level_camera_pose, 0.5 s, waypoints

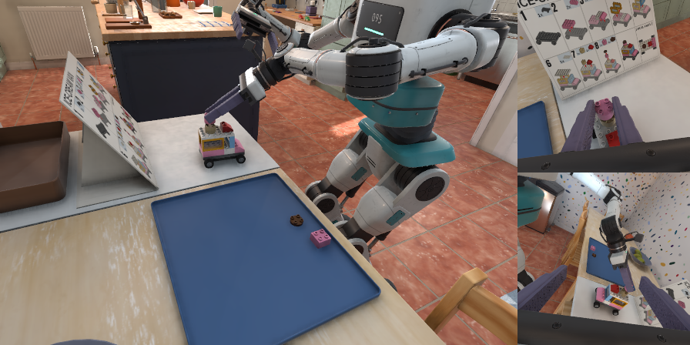R 8 200 1038, 17 31 -93, -87 -40 -29, 128. L -118 342 770, -79 61 -6, -8 0 100, 30. Camera 1233, 3 57 82, 100 -5 0
R502550510517531407413460471128 L470585442421561494492500600030

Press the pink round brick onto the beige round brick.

L470587443421560494492500600000
